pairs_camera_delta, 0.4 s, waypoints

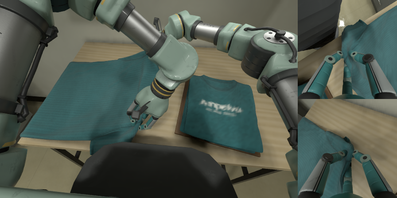R 0 -230 704, -46 10 88, 87 27 42, 0, tips 0 -7 147, 5 5 147, -5 6 147. L -36 80 465, -43 67 60, -90 -36 -25, 0, tips 0 10 148, 5 -5 148, -5 -3 148. Base. Head 5 52. Camera 537, 0 -61 -79

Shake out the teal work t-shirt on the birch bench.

R: position x=-2 y=+0 z=+0 rotation rx=+0.0 ry=+0.2 rz=-0.1 grip=+52 thumb thumb_x=+0 thumb_y=+34 thumb_z=-26 index index_x=-38 index_y=-25 index_z=-41 middle middle_x=+37 middle_y=-24 middle_z=-41 | L: position x=-2 y=+0 z=+0 rotation rx=+0.0 ry=+0.1 rz=-0.1 grip=+53 thumb thumb_x=+0 thumb_y=-35 thumb_z=-27 index index_x=-39 index_y=+24 index_z=-43 middle middle_x=+39 middle_y=+23 middle_z=-43 | base forward=+0 left=-9 turn_left=+0.0
